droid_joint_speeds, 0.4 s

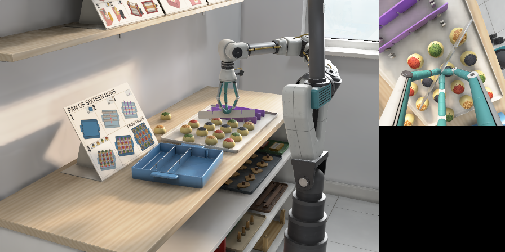R joints 120 62 -108 118 102 -89 -74, 530 -307 95, 0 0 -100, -61 79 0, 0, tips 0 -8 199, 4 3 199, -5 3 199. Torso joints 286. Base. Camera -609 1709 821, 53 -79 -33, -83 -55 0

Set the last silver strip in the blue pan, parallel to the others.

[-0.04, -0.32, 0.11, 0.26, 0.08, 0.13, 0.01, 1.00, 0.000, 0.000, 0.000, 0.000, 0.000, 0.000, 0.000, 0.000, 0.000, 0.000, 0.000, 0.000, 0.000]
